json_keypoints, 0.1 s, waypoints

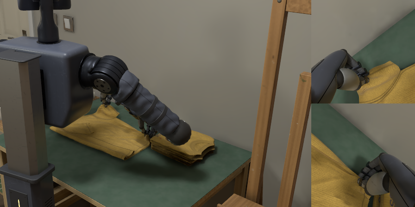R 464 -184 31, 4 -1 -100, 96 -27 4, 0, tips 17 45 122, 19 59 126, 3 54 125, -12 51 122, -27 53 109. L 602 105 72, 5 -1 -100, -96 26 -5, 0, tips 15 -41 125, 21 -51 126, 4 -48 126, -12 -46 122, -28 -49 109. Base. Camera -1030 -872 858, 85 37 -38, 41 -91 3
{"right": {"points": [459.0, -182.8, 150.5, 454.1, -181.8, 30.2, 473.4, -187.2, 31.0], "thumb": [16.7, 45.0, 121.8], "index": [19.5, 59.1, 126.0], "middle": [3.2, 54.0, 124.8], "ring": [-12.3, 50.8, 121.9], "little": [-27.3, 52.9, 109.1]}, "left": {"points": [596.6, 106.2, 192.1, 592.4, 107.2, 71.8, 611.7, 102.0, 72.7], "thumb": [14.9, -40.9, 124.6], "index": [21.1, -51.5, 126.0], "middle": [4.4, -47.9, 126.1], "ring": [-12.4, -46.4, 122.0], "little": [-27.6, -49.2, 109.3]}, "base": [0.0, 0.0, 0.000]}

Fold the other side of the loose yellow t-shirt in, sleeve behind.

{"right": {"points": [449.4, -181.7, 154.2, 449.4, -181.5, 33.8, 469.1, -187.0, 35.5], "thumb": [19.0, 68.3, 109.5], "index": [19.7, 37.2, 116.9], "middle": [4.2, 46.4, 121.0], "ring": [-12.3, 50.3, 121.9], "little": [-27.4, 51.4, 109.1]}, "left": {"points": [569.5, 108.6, 211.8, 570.1, 108.2, 91.4, 589.4, 102.9, 93.1], "thumb": [19.5, -75.6, 106.4], "index": [18.7, -30.1, 116.0], "middle": [5.5, -37.8, 120.4], "little": [-27.5, -49.8, 109.2]}, "base": [0.1, 0.0, 0.001]}
